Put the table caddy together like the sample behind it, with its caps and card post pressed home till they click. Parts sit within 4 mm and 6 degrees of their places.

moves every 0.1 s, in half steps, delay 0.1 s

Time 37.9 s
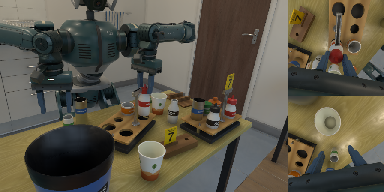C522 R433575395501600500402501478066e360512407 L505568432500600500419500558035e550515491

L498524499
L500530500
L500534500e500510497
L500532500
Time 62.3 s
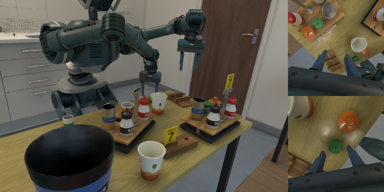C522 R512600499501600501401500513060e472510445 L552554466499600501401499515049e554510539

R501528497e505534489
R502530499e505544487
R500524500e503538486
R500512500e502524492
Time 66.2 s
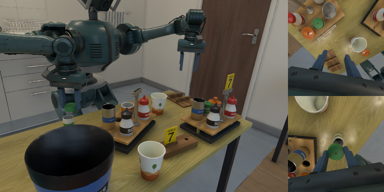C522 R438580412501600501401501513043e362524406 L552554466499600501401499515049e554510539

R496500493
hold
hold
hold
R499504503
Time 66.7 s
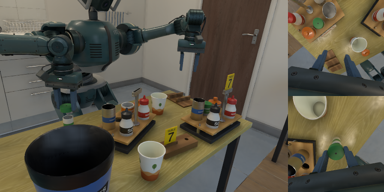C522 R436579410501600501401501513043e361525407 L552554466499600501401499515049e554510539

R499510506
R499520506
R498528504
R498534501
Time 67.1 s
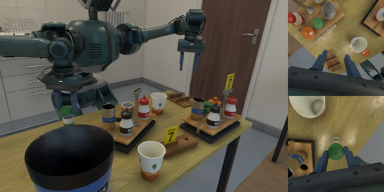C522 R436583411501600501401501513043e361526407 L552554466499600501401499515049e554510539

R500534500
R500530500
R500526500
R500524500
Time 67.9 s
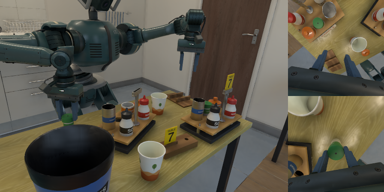C522 R436590411500600500401500514043e361527406 L552554466499600500401499515049e554510539

hold
R500508500 L489508502
R501496502 L474518508500500500487
R509476513502496499500 L451530517
R522454529500492500500 L430542526
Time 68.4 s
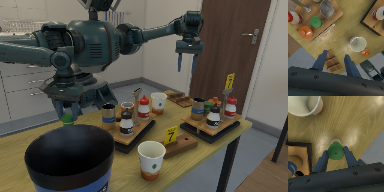C522 R436590411500600500401500514043e361527406 L549556467499600501401499515044e554511540

R541448547500486500500 L410556535e506510515
R560454560500482500500 L401564539
R579460563500478500500 L396566539
R595466554500474500500 L397572541
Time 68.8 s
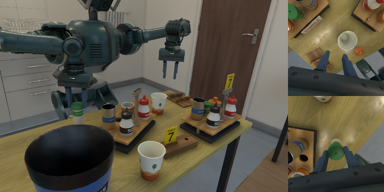C522 R444580421500600500400500504043e372519402 L530567473500600500401500515036e556513543

R609474532502472499500 L402578538
R613480510502472499500 L409582533e498524465
R603490491502476499500 L423580528e496526462
R584498481501482497500 L438572523e493528461
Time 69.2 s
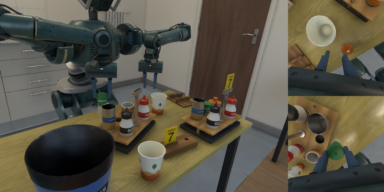C522 R466574428499600500401499484043e399508398 L509584482500600500401500515036e556519539

R555504482501488497500 L460552515e495526472
R531506486 L475532510
R513504494 L489514505
hold
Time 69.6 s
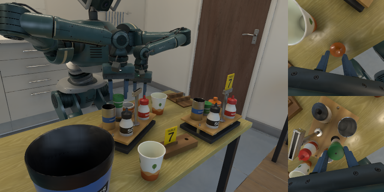C522 R480574425500600501403501475043e410508398 L499595485500600500401500515036e555524532

R499500498 L500500500
hold
hold
R499502498498498501500
R499504496
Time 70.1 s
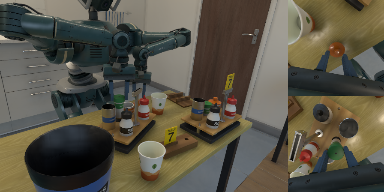C522 R480575425501600501403501475043e410508398 L499596486500600500401499515036e555524532

R499512496
R499522496499498498500
R499530498
R499534498
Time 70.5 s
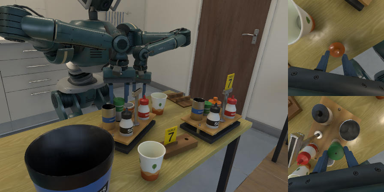C522 R480578424501600500404501473043e410509398 L499596486499600500401499515036e555524532

R499534498
R500530500
R500522500e508502502
R500514500498500501513
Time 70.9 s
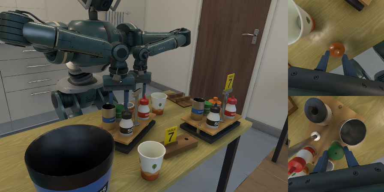C522 R480585424501600500404501473043e411513397 L499596486500600500401499515036e555524532

R502506499
hold
hold
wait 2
R500488500 L499502498
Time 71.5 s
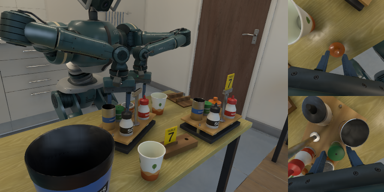C522 R480586424500600499404500473056e412512397 L499596486500600500401499515036e555524532

R500474500 L497506499
R499454498 L497514502
R495438496502504499500 L497522502
R488434482502516499500 L497526499
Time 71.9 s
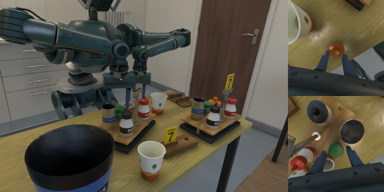C522 R480581424500600499404500473056e411510398 L498598486499600501401499515036e555525531

R478442464500528500500 L499526498
R468464442501546502500 L500520500
R462486422501560502500e447500500 L500512500500500500472
R469504408500572500500
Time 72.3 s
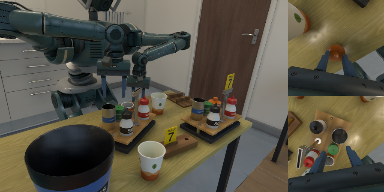C522 R475569416501600500400501494056e402507398 L498603486500600501401499515036e555528530

R485516406500576500500
R508522405501578502500
R529522408501578502500
R543518417498570501500e555500499
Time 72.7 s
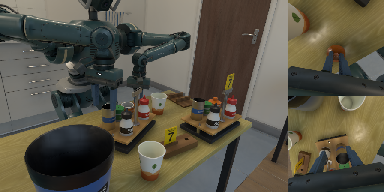C522 R472571395500600501413499549056e397510398 L498603486499600501401499515016e555529530

R548516431497558499500e559500501
R539512451497542499500e549506501
R527510469500526500500e537504501
R515504487500512500500
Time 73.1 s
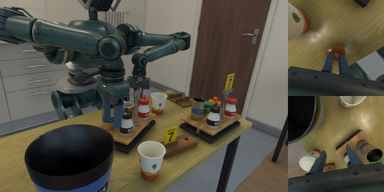C522 R481575380499600501443499582056e409511397 L498603486499600501401499515016e555529530

hold
hold
hold
L500492493
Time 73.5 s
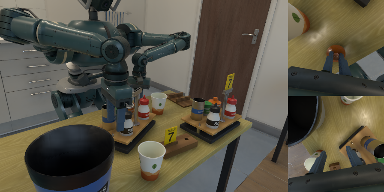C522 R482575378499600501448499585056e411511398 L498603486499600501401499515016e555529530

L496482483
L491466465
L488452447
L484440431
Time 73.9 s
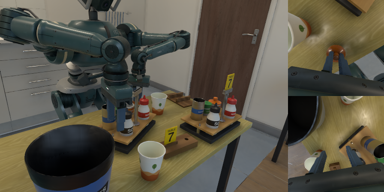C522 R483575378499600501448499585056e411511398 L497598480499600501401499515016e553527527

L482434420
L480432414e463464443
L480434414e458466442
L479444413e453472442
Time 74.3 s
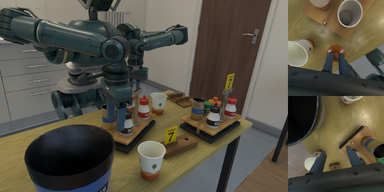C522 R483575378499600501448499585056e411511398 L493584462499600501401499515016e547520516

L479458413
L482476420
L485492435
L491504458
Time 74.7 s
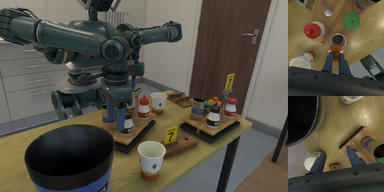C522 R482575378499600501448499585056e411511398 L489576445499600501401499515016e537516503

L497508478
L499506491
L499504498
hold
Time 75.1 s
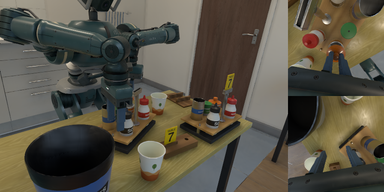C522 R483575378499600501448499585056e411511398 L488577440500600501401499515016e533518499

hold
L502502499
L502504499
L502512499
L501518497
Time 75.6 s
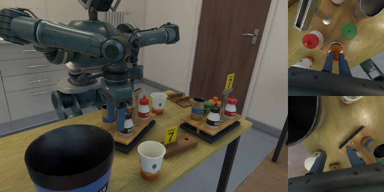C522 R483575378499600501448499585056e411511398 L488578440500600501401499515016e533518499

L501520497
L500520500
L500516500
L500510500501500502513
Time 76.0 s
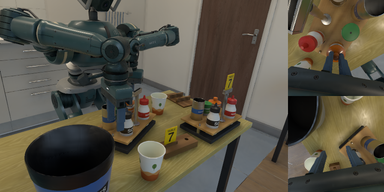C522 R483575378499600501448499585056e411511398 L488582440500600501401499515016e533520499

L500504500
hold
hold
hold
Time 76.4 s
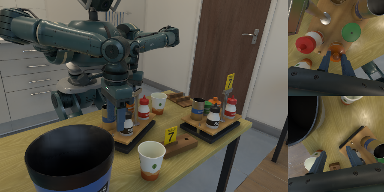C522 R483575378499600501448499585056e411511398 L488583440499600501401499515029e533521499

hold
R512502504 L500490500
R526502509500500500469 L501478502
R548504518 L510468510
R567508524 L519464521
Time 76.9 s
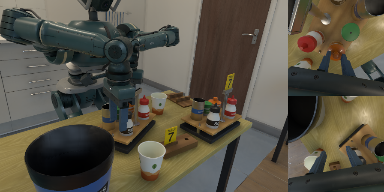C522 R485575379499600501448499585052e414511398 L488581440499600501401499515029e533520499

R586512531 L536466538e533474541
R597512533 L551474557
R600510536 L564488573
R598510537 L572498581
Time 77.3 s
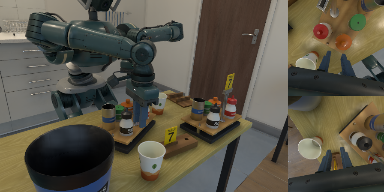C522 R503578385499600501448499585025e431513402 L496574448499600501401499515029e540516508

R590510533 L576504584e555504595
R577510528 L576504584e547502601
R554506519 L576504584e538506602
R534504511 L573504583e530508605
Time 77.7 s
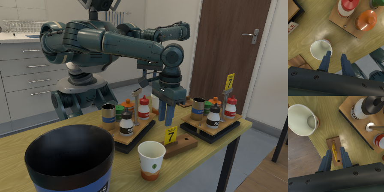C522 R523580392499600501448499585025e452519413 L512574466499600501401499515029e552516529

R515502504 L566504576
L558502564
L540502545
L524502528
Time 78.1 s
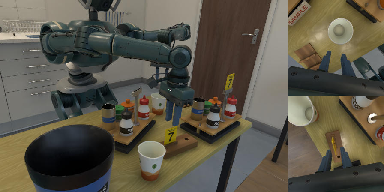C522 R527580394499600501448499585025e456521417 L526575483499600501401498515029e557519550

L512500514
L505500504
hold
hold
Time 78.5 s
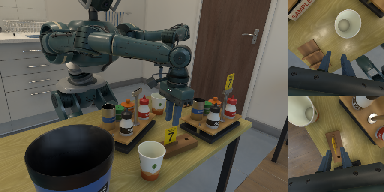C522 R527580394499600500448499585025e456521417 L530575487499600501401499515029e558520555

R501500497
R502504496501498497500
R502512496
R501522494
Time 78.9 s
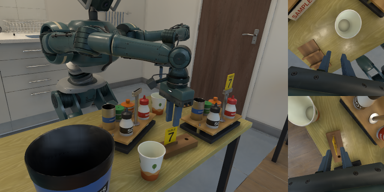C522 R527581393500600501447500585025e456521417 L530575487499600501401499515029e558520555

R501532494 L500500500499500498500
R501536497
R500526500
R500516500
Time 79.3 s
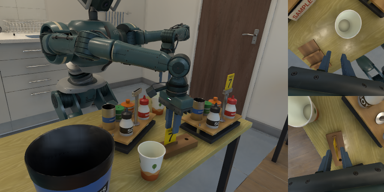C522 R527587392500600501447500585025e457524417 L530575487499600501401499515029e558520555

hold
hold
R500500500500500500475
hold
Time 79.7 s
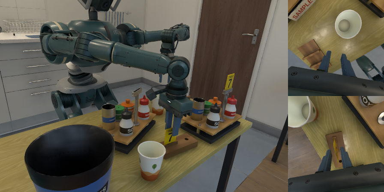C522 R527589392500600501447500585025e457525416 L530575487499600501401499515029e558520555

hold
hold
hold
hold
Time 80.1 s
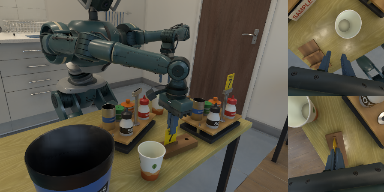C522 R527589392500600501447500585002e457525416 L530575487499600501401499515029e558520555

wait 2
R500490500
R498476501
R492456506500496500500
R482440512500490500500
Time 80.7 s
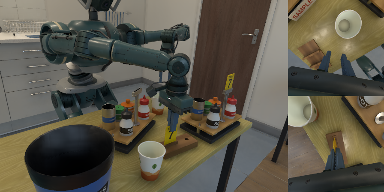C522 R527585393500600501446500584002e456524416 L530575487499600501401499515029e558520555

R467424522500482500500
R456416532500476500500e442432474
R447414539500472500500
R438412544501470502500
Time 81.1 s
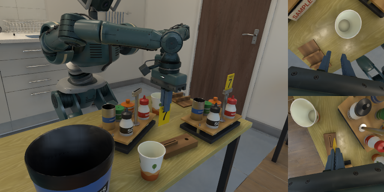C522 R519569398501600500435501576002e447512411 L530575487499600501401499515029e558520555

R437414546501468502500
R438414547501466502500
R441422545501468502500
R445432540501472502500
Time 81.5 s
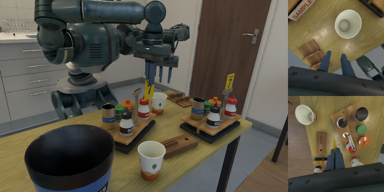C522 R506550408501600500418501558002e432500408 L530575487499600501401499515029e558520555

R456458532501478502500
R470480523501484502500
R483500511500490500500
R495510503
